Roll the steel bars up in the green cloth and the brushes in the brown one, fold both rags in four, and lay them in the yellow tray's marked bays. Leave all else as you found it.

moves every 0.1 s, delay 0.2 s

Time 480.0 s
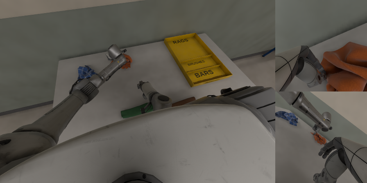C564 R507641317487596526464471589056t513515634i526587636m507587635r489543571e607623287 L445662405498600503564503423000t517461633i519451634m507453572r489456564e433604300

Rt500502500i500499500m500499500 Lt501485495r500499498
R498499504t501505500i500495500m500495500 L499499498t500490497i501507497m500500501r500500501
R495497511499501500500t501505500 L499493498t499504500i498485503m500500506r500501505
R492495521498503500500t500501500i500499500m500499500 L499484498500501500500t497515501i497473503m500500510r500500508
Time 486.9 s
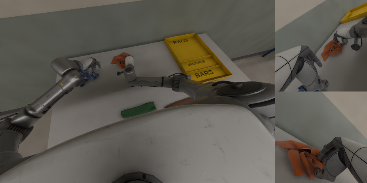C564 R479657397495582557497443582026t515528635i526569636m507570635r489543572e566620321 L428632355509598516472517405027t514479634i516419636m507453580r489456571e369604251

R501501497i500494500m500495500
R501501497t501505500i500494500m500495500
R501501496t501505500i500494500m500495500
R501501496t501505500i500494500m500495500
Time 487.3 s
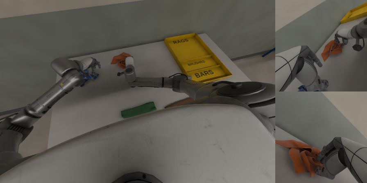C564 R479658396495582557497443582013t516534635i526562636m507563635r489543572e566620320 L428632355509598516472517405027t514479634i516419636m507453580r489456571e369604251

R501501497t501505500i500494500m500495500
R500501497t501505500i500493499m500495500
R500501497t501505500m500495500
R501500497t501505500m500494500
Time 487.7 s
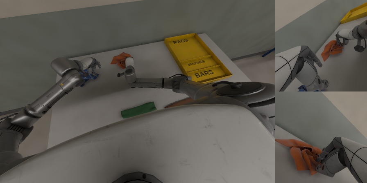C564 R480659395495582557497443582000t517540635i526555636m507557635r489543572e566621320 L428632355509598516472517405027t514479634i516419636m507453580r489456571e369604251

Rt501507500
R501499499t501504499i499497499m500498499
Rt502512496i498494498m499494497r500500498
Rt502519493i497491497m498491495r500500497
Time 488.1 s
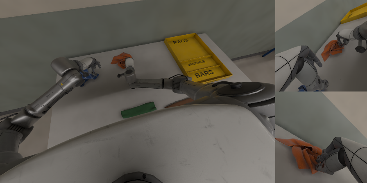C564 R480659395495582557497443582000t517540636i527553635m507554637r489543572e567621319 L428632355509598516472517405027t514479634i516419636m507453580r489456571e369604251

Rt503523492i496490496m498489494r500500497
Rt503523492r500500497
Rt503522492r500500497
R501495499t503522492r500500497
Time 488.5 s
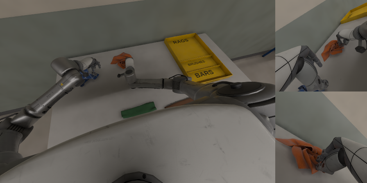C564 R480659395495582557497443582000t517542635i526553635m506552636r489543568e567621319 L428632355509598516472517405027t514479634i516419636m507453580r489456571e369604251

R501491499500499500500t503522492r500500497
R501487498t503522492r500501497
R502483498500498500500t503522492r500501497
R501478498499497500500t503522492r500501497e508492508
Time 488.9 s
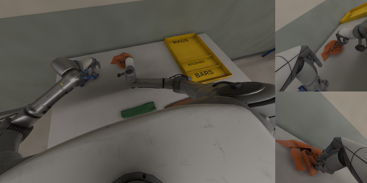C564 R480656394494582557496443582000t517542635i526553635m506552636r489544565e568621320 L428632355509598516472517405027t514479634i516419636m507453580r489456571e369604251

R501474498499497500500t503522492e509490509
R502471497499497500500t503522492r500501498e509490509
R502470496499496500500t503522492e509490508
R502467496499497500500t503522492r500502499e508489509
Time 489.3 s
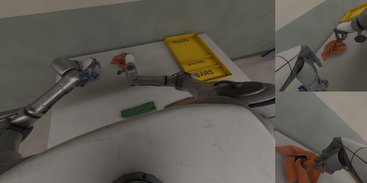C564 R480646393492583555493444583000t517542635i526552635m506552636r489545561e571617323 L428632355509598516472517405027t514479634i516419636m507453580r489456571e369604251

R501464496499497500500t503522492e506488510
R501463496500497500500t503522492e506488511
R502462496501497500500t503522492e505488511
R502460496501497500500t503522492e504487511
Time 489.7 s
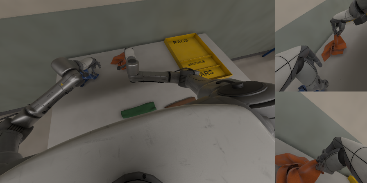C564 R480632392489583554489445583000t517542635i526552635m506552636r489547560e575612326 L428632355509598516472517405027t514479634i516419636m507453580r489456571e369604251

R501460495501497500500t503522492e502486512
R501460495501497500500t503522492e501486512
R501459495501498500500t503522492e500485512
R501459495500498500500t503522492e499484513
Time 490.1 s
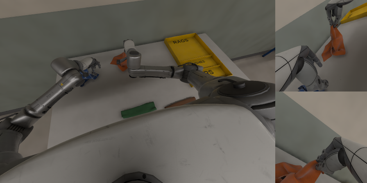C564 R480615390487583555485444581000t517542635i526552635m506552636r489547560e577607331 L428632355509598516472517405027t514479634i516419636m507453580r489456571e369604251

R501459495501497500500t503522492e499483513
R502459495501497500500t503522492e500483513
R502459494501497500500t503522492e499483513
R502459494501498501500t503522492e498483512
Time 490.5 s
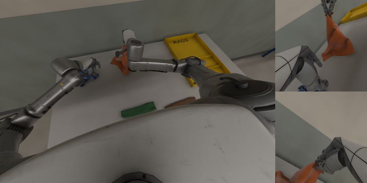C564 R481599389484582555482443580000t517542635i526552635m506552636r489547560e577600336 L428632355509598516472517405027t514479634i516419636m507453580r489456571e369604251

R502460494502498501500t503522492e497482512
R502459493502498500500t503522492e497481512
R503460492502498500500t503522492e497481512
R503459493502498500500t503522492
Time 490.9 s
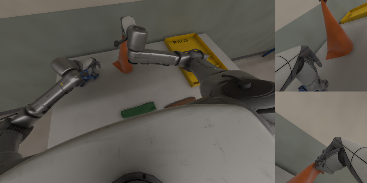C564 R481582386482581556480441578000t517542635i526552635m506552636r489547560e576593341 L428632355509598516472517405027t514479634i516419636m507453580r489456571e369604251

R503460493502497501500t503522492
R503460493502497501500t503522492
R503460492502498501500t503522492e496478511
R503461492502498500500t503522492e496477511
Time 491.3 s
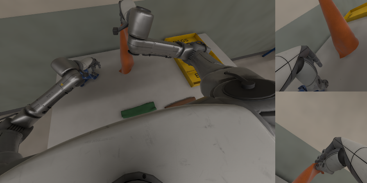C564 R482565384479579558478439576000t517542635i526552635m506552636r489547560e574585346 L428632355509598516472517405027t514479634i516419636m507453580r489456571e369604251

R503464493502498500500t503522492e496479509
R502469494t503522492e496483508
R502475495502499501500t503522492e498484506
R502481496t503522492e498490504
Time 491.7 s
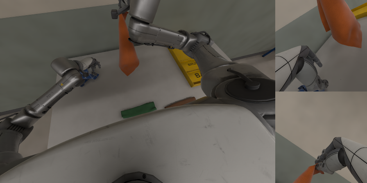C564 R483551381477578559476437574000t517542635i526552635m506552636r489547560e572576350 L428632355509598516472517405027t514479634i516419636m507453580r489456571e369604251

R502486497t503522492
Rt503522492
R501497498t503522492
Rt503522492
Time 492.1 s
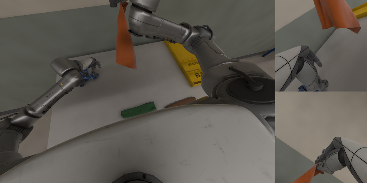C564 R483545381476577560476436573000t517542635i526552635m506552636r489547560e572572351 L428632355509598516472517405027t514479634i516419636m507453580r489456571e369604251

Rt503522492
Rt503522492
Rt503522492
Rt503522492
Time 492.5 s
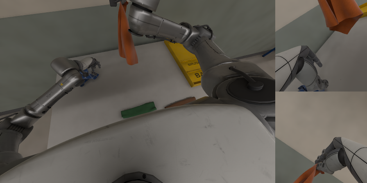C564 R483545380476577560476436573000t517542635i526552635m506552636r489547560e572572351 L428632355509598516472517405027t514479634i516419636m507453580r489456571e369604251

Rt503522492
Rt503522492
Rt503522492
Rt503522492
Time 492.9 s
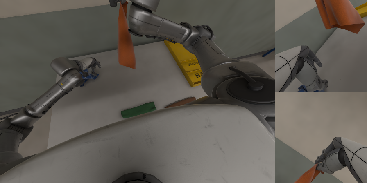C564 R483545380476577560476436573000t517542635i526552635m506552636r489547560e572572351 L428632355509598516472517405027t514479634i516419636m507453580r489456571e369604251

Rt503522492
Rt503522492
Rt503522492
Rt503522492
